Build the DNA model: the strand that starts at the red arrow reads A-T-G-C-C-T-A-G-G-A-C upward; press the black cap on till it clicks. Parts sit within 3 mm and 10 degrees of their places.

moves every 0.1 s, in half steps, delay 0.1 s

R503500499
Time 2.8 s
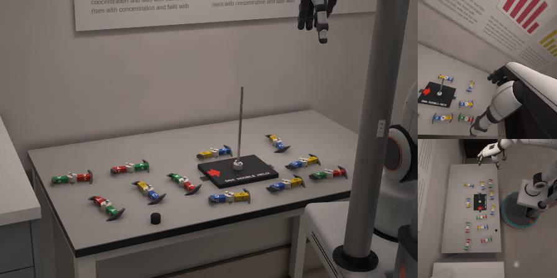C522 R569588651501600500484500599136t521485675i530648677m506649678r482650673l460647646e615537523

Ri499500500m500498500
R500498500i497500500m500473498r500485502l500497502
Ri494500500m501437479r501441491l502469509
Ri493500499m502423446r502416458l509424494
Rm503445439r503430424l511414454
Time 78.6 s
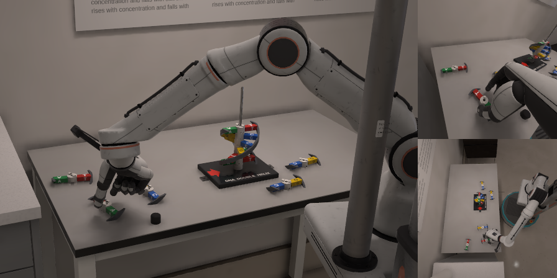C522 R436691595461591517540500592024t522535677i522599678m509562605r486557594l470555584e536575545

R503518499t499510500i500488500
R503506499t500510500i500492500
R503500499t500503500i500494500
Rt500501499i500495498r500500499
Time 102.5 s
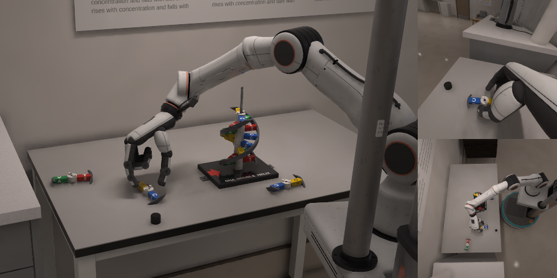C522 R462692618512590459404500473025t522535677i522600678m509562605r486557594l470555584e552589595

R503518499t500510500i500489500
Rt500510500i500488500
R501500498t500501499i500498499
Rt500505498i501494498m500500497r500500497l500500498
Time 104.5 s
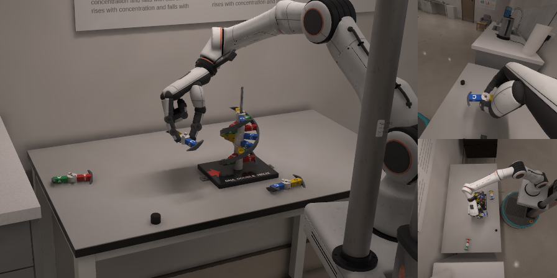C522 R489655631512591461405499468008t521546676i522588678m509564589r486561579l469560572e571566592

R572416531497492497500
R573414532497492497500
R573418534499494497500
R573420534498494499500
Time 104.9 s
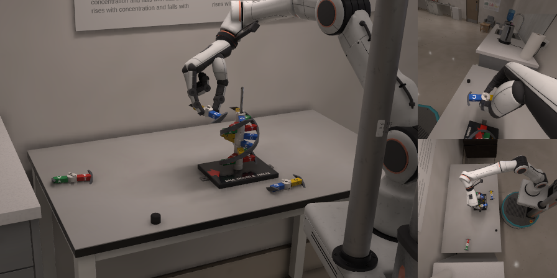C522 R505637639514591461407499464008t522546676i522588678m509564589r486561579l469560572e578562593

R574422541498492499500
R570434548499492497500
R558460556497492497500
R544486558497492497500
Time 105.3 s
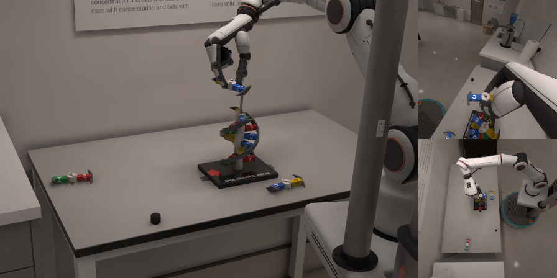C522 R519622649515591462408499460008t522546676i522588678m509564589r486561579l469560572e582566599

R528508544
R516514527
R507512510
R504504502500498500500
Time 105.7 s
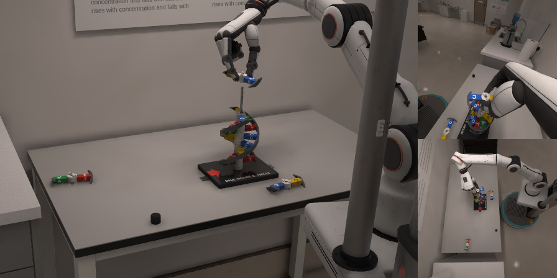C522 R524623658517591462409500458008t522546676i522588678m509564589r486561579l469560572e582575606

hold
Rt502512497i502488496
Rt501507498i501493498
Rt501505499i501495499
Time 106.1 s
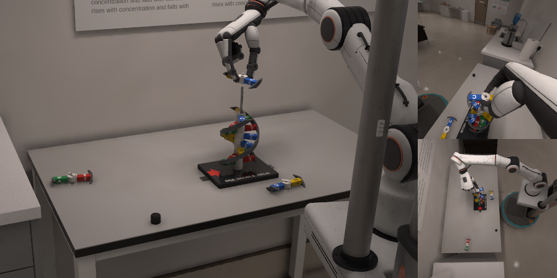C522 R524624658518591462410499457008t522546676i522588678m509564589r486561579l469560572e582576606

hold
hold
R503502497t501506499i501493498
R503506497500504500500
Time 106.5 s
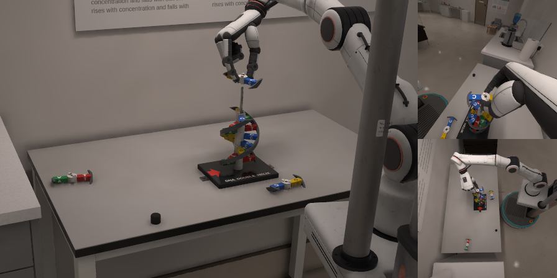C522 R524624658518591462410499457009t522545676i522589678m509564589r486561579l469560572e582576606

R503508497
R503508497t501508498i501493498
R503510499t501507498
R503508499
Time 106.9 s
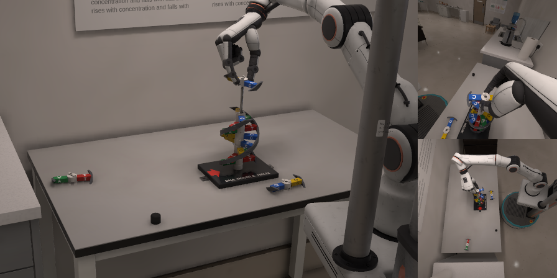C522 R524627658517591461409500458009t522545676i522588678m509564589r486561579l469560572e582574606

R503508497
R503510497
R503508499
R501504498
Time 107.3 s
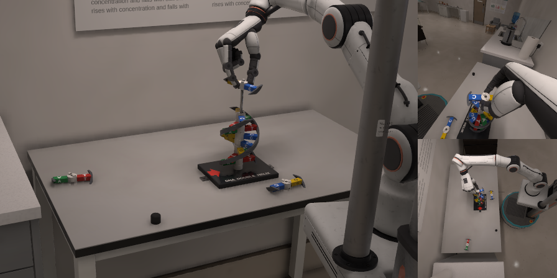C522 R524629658517591461409500458009t522545676i522588678m509564589r486561579l469560572e582574606

hold
hold
R503500497
R503514497
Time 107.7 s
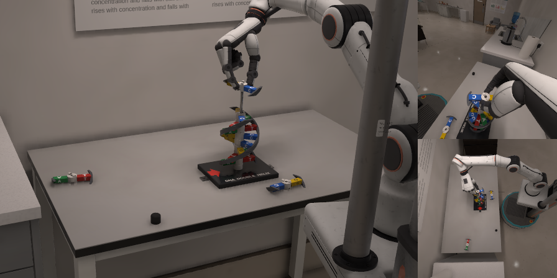C522 R524629658517591461409500458009t522545676i522588678m509564589r486561579l469560572e582574606

R503528499
R503544499
R503552497
R502550496502502501500
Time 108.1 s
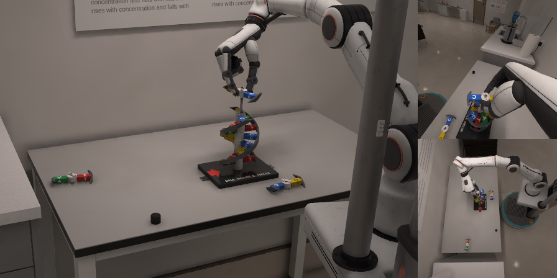C522 R524637658517591461409500458009t522545676i522588678m509564589r486561579l469560572e582575606

R501540498t501508498i501492498
R503526499t501510498i501491498
R503518497t501509498i501492498
R503510497t501506499i501494499
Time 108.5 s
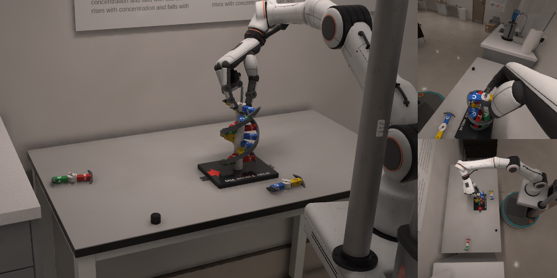C522 R524646658517591461409500459009t522546676i522588678m509564589r486561579l469560572e582575606

R503506499
hold
R501500498500500500500t501507498i500492498
Rt501509498i501491497
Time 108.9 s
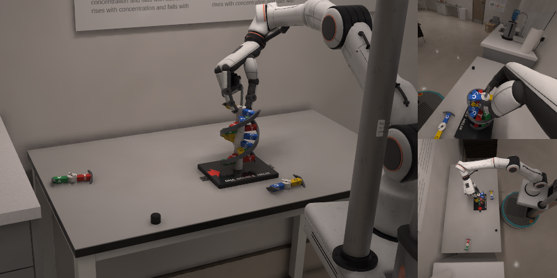C522 R524647658517591462409500459009t522545676i522588678m509564589r486561579l469560572e582575606

Rt501511497i501489497
R503500497t501509498i501492498
Rt500503499i500497499
R503498499t500499500i500501500
R503496499t500498500i500501500
R503494497t500498500i500502500
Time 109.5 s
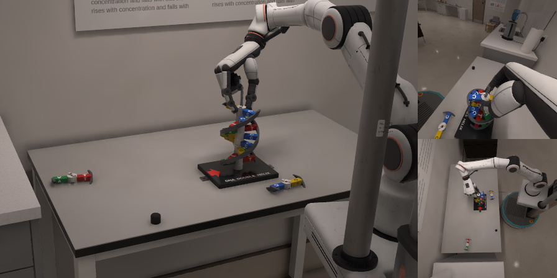C522 R524647658517591462409500459010t522544676i522589678m509564589r486561579l469560572e582575606

R503486499t500498500i500502500
R500478500500502500500t500495500i500505500m500499502r500499502l500499502
R499466506500504500500t500489500i500510500m500500503
R496454514500508500500t500485500i500515500m500499510r500497509l501497507
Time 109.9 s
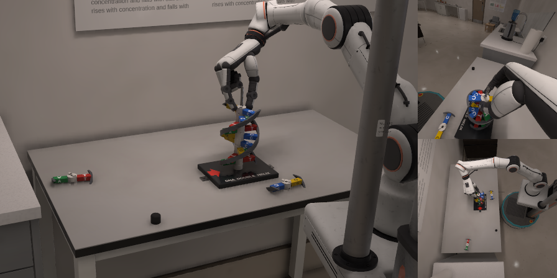C522 R524642659516591461408500460019t522538677i522595678m509563591r486560581l468559573e582575606

R490446522500514500500t500486500i500514500r500498506l501498504
R483444527500518500500m500500509l501498508
R468444531500526500500m500500507r500500503l501499506
R453452531499532502500l501499506
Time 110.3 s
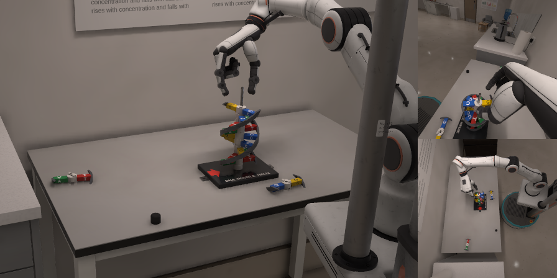C522 R520632664512591460404500471039t522525677i522609678m509562601r486558587l469556580e582578608

R433468522499538502500r500500503
R421490509500538500500m500500501r500500503
R409508496502538501500r500500503
R405522487503540503500r500500503
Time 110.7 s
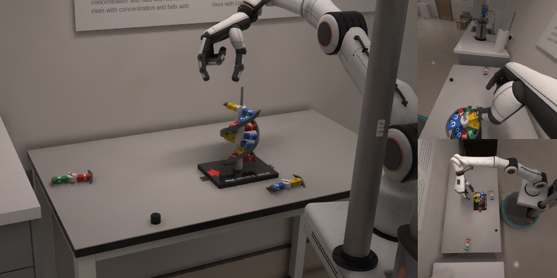C522 R504628668502590457400501498040t522524677i522609678m509562605r486558591l470555585e579576606

R402530479503540503500r500499502
R403536477503538503500
R404542473504538502500
R407544472504538502500
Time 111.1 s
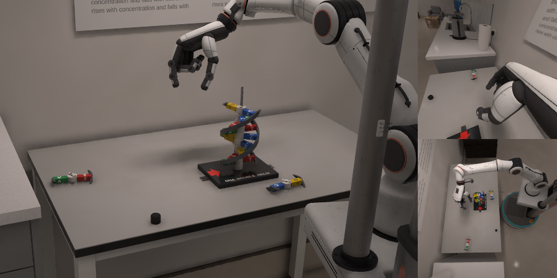C522 R479636663489590458404501529040t522524677i522609678m509562605r486557594l470555585e574568597

R407544468503538503500
R407548468503538503500
R411550468504538502500
R410552465502538501500
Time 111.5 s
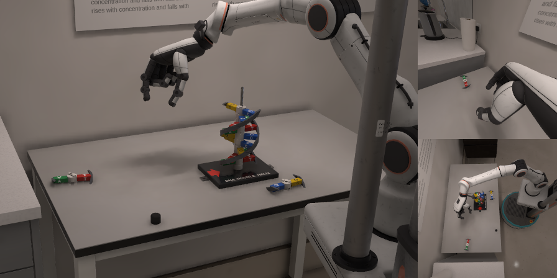C522 R461645657479590462414501550040t522524677i522609678m509562605r486557594l470555585e568565589

R411554463502538501500
R418554464504536502500
R422552464504534502500
R426552464503532499500
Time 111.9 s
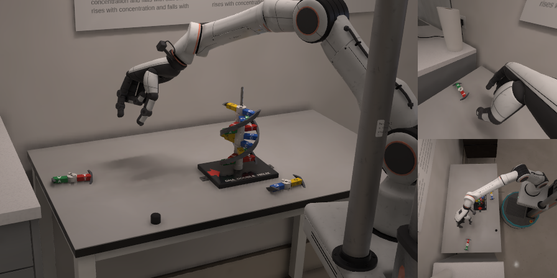C522 R441657650470590469430501571040t522524677i522609678m509562605r486557594l470555585e559567583

R433548469503528499500
R443542471504524502500
R448538474502524501500
R447540471502524501500
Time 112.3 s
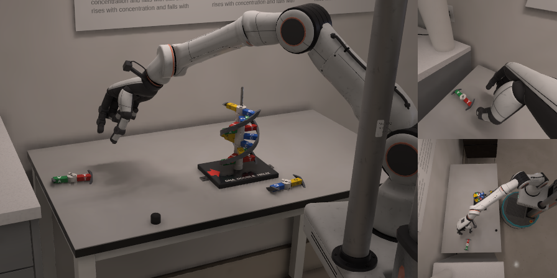C522 R425669643464591477448501585040t522524677i522609678m509562605r486557594l470555585e550573579

R446542473502522501500
R445544470502522501500
R446544473503522499500
R447548471503522499500
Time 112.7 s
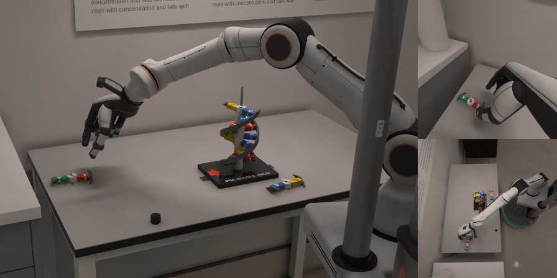C522 R414677639462591482460501592040t522524677i522609678m509562605r486557594l470555585e541583575

R456544475502520501500
R473534483502514501500
R486520491
R495508496502502501500
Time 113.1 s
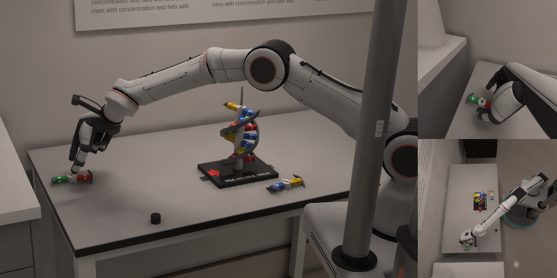C522 R406686635460591488472500596040t522524677i522609678m509562605r486557594l470555585e534592573

hold
hold
hold
hold
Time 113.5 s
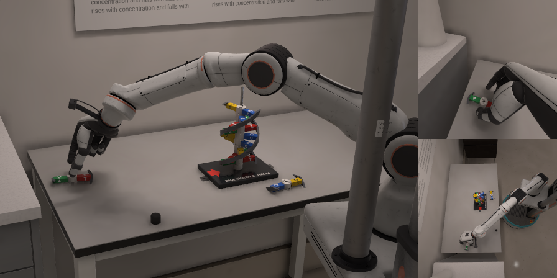C522 R406687635460591488472500596040t522524677i522609678m509562605r486557594l470555585e534593572

R503506499t499506500i499495500
R502518496t499512500i499489500
R502528496t500512500i500488500
R501530498t500511500i500487500
R503526499t500510500i500487500
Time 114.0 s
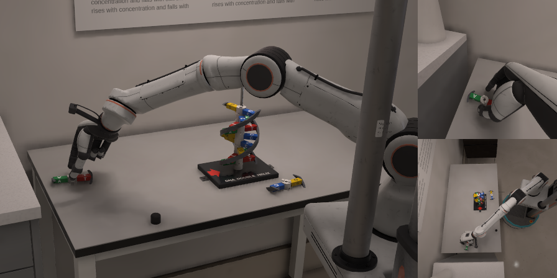C522 R405691634460591488472500596023t521536677i521598678m509562605r486557594l470555585e533596573

R503518499t500510500i501487500
Rt500510500i500494500
Rt500500499i500497499
Rt501506498i502491497m500500498r500501497l500501498
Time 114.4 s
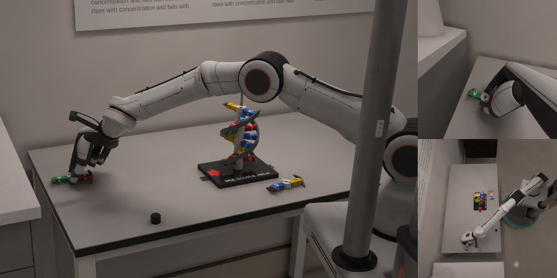C522 R405695634460591488472500596010t521544677i521589679m509562605r486557594l470555585e533597573

Rt501512496i502484495m500499495r500500496l501500496
Rt501516496i502484495r500500496l501501496
Rt501517495i502484495m500500495r500500496l501501496
R503496499m500500495r500500496l501501496
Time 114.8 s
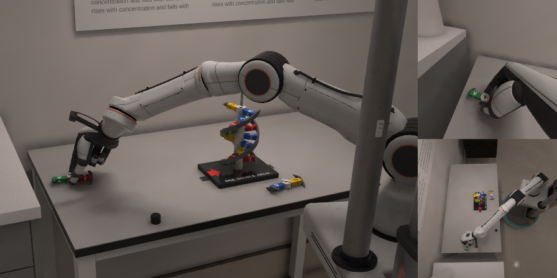C522 R405695634460591488472500596010t522543677i522587678m509562601r486557590l470556581e533597573

R507484499r500500496
R513468500500502500500m500500496r500501496l500501497
R525446503m500500496r499501496l500501497
R542436504500504500500
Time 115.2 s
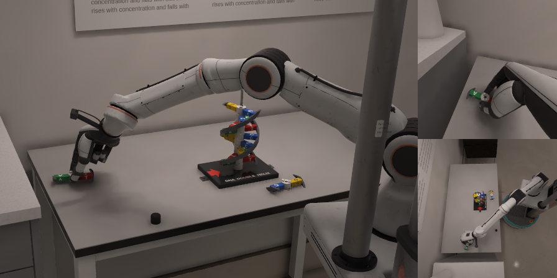C522 R407691635460591489473500596009t522543676i522587678m510562595r486558585l470557576e535591573

R561430506500506500500m500500496r499501497l500501497
R575428509500506500500
R583430512500506500500i503484495m500501497r500502498l500501498
R585436511499506497500
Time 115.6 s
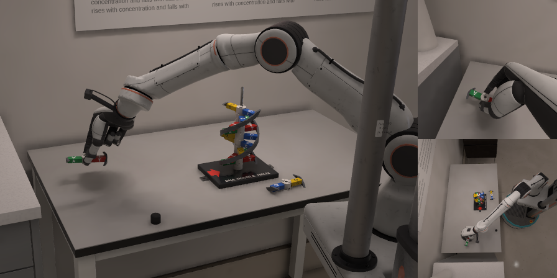C522 R423674638458590491478499597010t522543676i522587678m510562591r486559581l469559573e546573571

R586438509499508497500m499502498r500502498
R588436510499508497500
R588436510499508497500
R590438511499508497500
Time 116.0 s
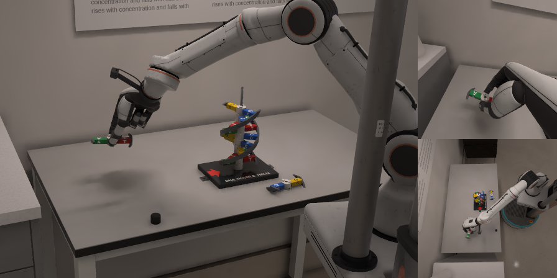C522 R439663640458590493483499599010t522543676i523587678m509564589r486560580l469559572e559558567

R587440512498508499500
R585440511498508499500
R586440509499508497500
R590438511499508497500
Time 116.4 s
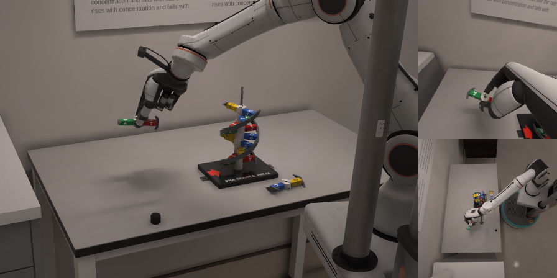C522 R457650643457590496489500599010t522544676i523587678m509564589r486560579l469559572e574547562

R588438510499508497500
R588440510499510497500
R588440510499510497500
R588442510501508498500
